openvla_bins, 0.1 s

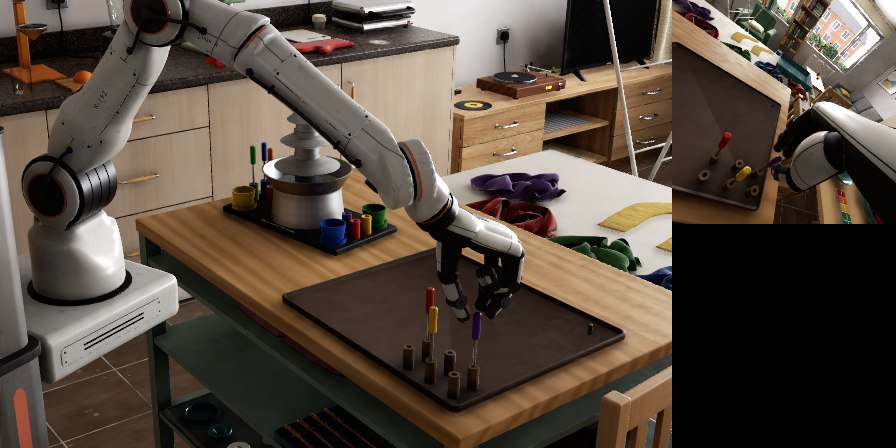R 216 128 1509, 6 91 40, 89 -23 40, 20, tips 21 46 177, 34 87 178, 9 87 178, -14 57 94, -30 56 84. Base. Camera 1703, 0 -93 -37

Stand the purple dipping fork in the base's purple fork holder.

128 131 129 128 128 128 37 128 128 128 128 128 128 128 128 128 128 128 128 128 128 128 128 128 128
